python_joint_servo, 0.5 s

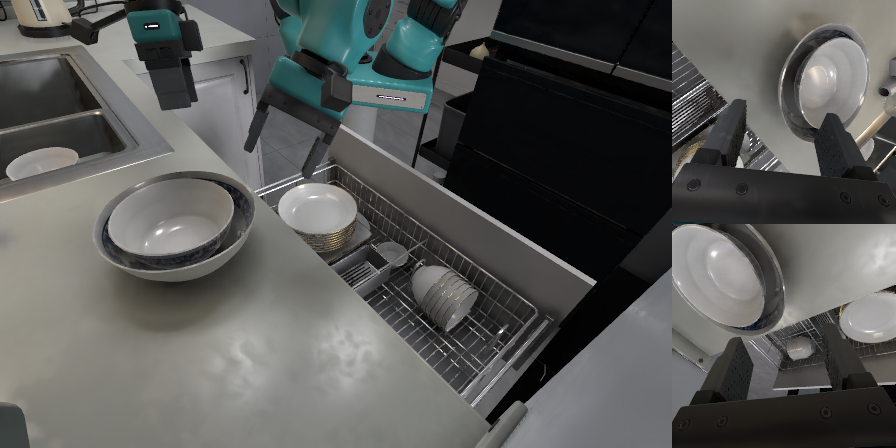R joints -9 41 86 -16 41 84, 740 -189 485, 25 20 -95, -88 -36 -31, 67. L joints -20 56 70 -13 30 37, 821 -14 466, 42 -34 -84, 10 -91 41, 67. Camera 1197 105 708, -73 -8 -68, -16 98 6
right.servo_j([-0.157, 0.716, 1.502, -0.277, 0.709, 1.473])
right.gripper.move(0.067)
left.servo_j([-0.350, 0.979, 1.225, -0.232, 0.529, 0.640])
left.gripper.move(0.067)

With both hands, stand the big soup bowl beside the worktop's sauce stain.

right.servo_j([-0.183, 0.667, 1.521, -0.275, 0.743, 1.490])
right.gripper.move(0.094)
left.servo_j([-0.353, 0.910, 1.285, -0.231, 0.537, 0.641])
left.gripper.move(0.094)
